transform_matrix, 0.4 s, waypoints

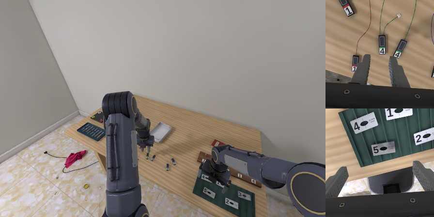R 441 68 921, 0 0 -100, 0 -100 0, 110. L 400 476 876, 0 0 -100, 48 -88 0, 31. Camera 43 57 1601, 63 50 -59, 62 -79 0
right matrix: 1.000 0.000 -0.002 0.441 0.000 -1.000 -0.002 0.068 -0.002 0.002 -1.000 0.921; gripper: 0.110
left matrix: 0.878 0.478 -0.003 0.400 0.478 -0.878 -0.002 0.476 -0.004 0.000 -1.000 0.876; gripper: 0.031

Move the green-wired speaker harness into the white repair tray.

right matrix: 1.000 0.000 -0.001 0.441 0.000 -1.000 -0.001 0.068 -0.001 0.001 -1.000 0.921
left matrix: 0.818 0.575 0.001 0.408 0.575 -0.818 0.001 0.478 0.001 0.000 -1.000 0.854; gripper: 0.030
